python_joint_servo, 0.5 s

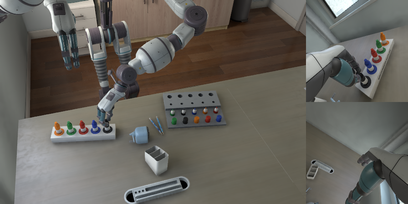R joints 100 55 -58 100 -115 96 -134, 731 -338 1368, 0 0 -100, 99 -17 0, 119, tips 21 -14 152, 30 130 154, 6 130 155. L joints 84 16 -102 93 45 -35 39, 618 -235 863, 3 -12 -99, -53 84 -12, 8, tips 20 -47 153, 31 -73 155, 6 -78 155. Torso joints 543. Camera 1579 -429 1932, -64 30 -70, 41 91 1
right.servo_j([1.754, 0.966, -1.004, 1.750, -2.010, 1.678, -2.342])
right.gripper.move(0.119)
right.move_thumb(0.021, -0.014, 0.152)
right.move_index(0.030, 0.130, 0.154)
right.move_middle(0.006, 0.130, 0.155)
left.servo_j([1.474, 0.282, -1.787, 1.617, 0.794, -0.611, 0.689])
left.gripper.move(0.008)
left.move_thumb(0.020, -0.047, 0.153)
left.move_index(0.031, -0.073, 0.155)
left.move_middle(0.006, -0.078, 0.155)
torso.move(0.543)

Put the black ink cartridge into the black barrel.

left.servo_j([1.475, 0.282, -1.787, 1.619, 0.795, -0.613, 0.689])
left.gripper.move(0.011)
left.move_thumb(0.020, -0.046, 0.153)
left.move_index(0.031, -0.075, 0.155)
